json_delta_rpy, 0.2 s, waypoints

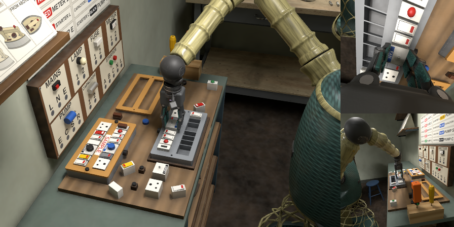R 636 -21 85, 0 0 -100, 100 2 0, 43. Camera 329 1011 965, 23 -75 -62, -96 -29 -1

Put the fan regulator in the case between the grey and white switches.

{"arm": {"position": {"x": 0.2, "y": -0.3, "z": -5.2}, "rotation": {"roll": 0.0, "pitch": -0.1, "yaw": 0.0}, "grip": 0.27}}
